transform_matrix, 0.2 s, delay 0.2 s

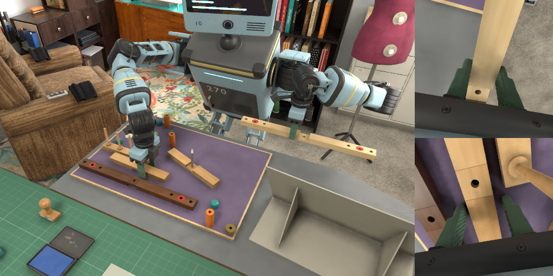R 599 -105 24, 0 -1 -100, -100 3 0, 51. L 314 330 134, 0 0 -100, -100 -1 0, 33. Base. Camera 1235 411 798, -71 -32 -62, -42 91 1
right matrix: -0.035 -0.999 0.002 0.599 -0.999 0.035 -0.012 -0.105 0.012 -0.002 -1.000 0.024; gripper: 0.051
left matrix: 0.009 -1.000 -0.004 0.314 -1.000 -0.009 0.002 0.330 -0.002 0.004 -1.000 0.134; gripper: 0.033
base: 0.000 0.000 0.000

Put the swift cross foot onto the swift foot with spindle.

right matrix: -0.040 -0.999 0.002 0.599 -0.999 0.040 -0.012 -0.105 0.012 -0.002 -1.000 0.024; gripper: 0.009
left matrix: 0.009 -1.000 -0.005 0.314 -1.000 -0.009 0.004 0.330 -0.004 0.005 -1.000 0.135; gripper: 0.024
